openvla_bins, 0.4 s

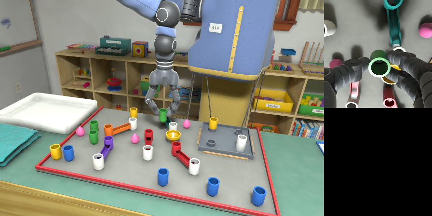R 3 12 936, -3 90 44, 100 -1 8, 22, tips 0 -23 176, 15 21 178, -15 22 178. Base. Camera 548, 3 -90 -44

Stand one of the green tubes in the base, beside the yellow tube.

199 123 126 128 128 127 12 128 131 126 128 125 127 128 125 127 128 128 128
